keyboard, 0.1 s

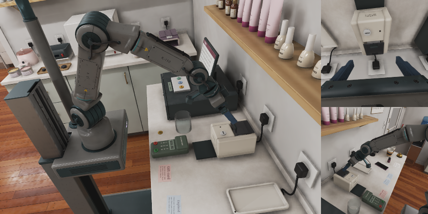R 194 562 702, 53 85 5, -7 -1 100, 110. Camera 767, -8 58 81, 99 13 0

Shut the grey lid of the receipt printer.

-
